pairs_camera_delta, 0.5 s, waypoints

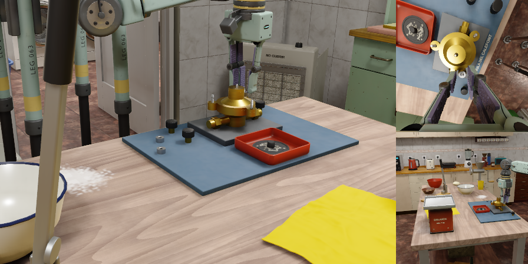R 98 -103 1027, -2 93 36, -79 -23 56, 24. Camera 371, 2 -93 -36

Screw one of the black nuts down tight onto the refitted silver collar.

position x=+18 y=-32 z=+16 rotation rx=+0.1 ry=-7.2 rz=-2.9 grip=+8
